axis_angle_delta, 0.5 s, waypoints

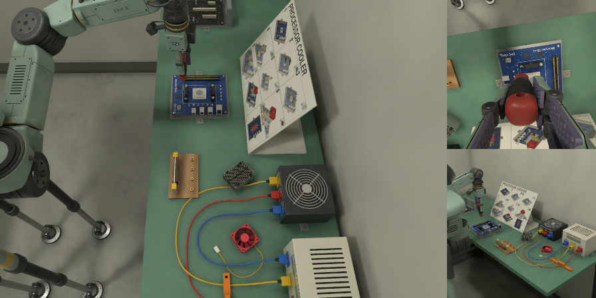R 600 370 994, 1 -1 -100, 15 99 0, 31. Camera 668 -338 1745, 5 48 -87, 100 -4 3

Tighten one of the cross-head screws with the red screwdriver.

position: 0.0 0.0 -0.2; rotation: 0.00 0.00 -1.00 68.1; gripper: 2.2
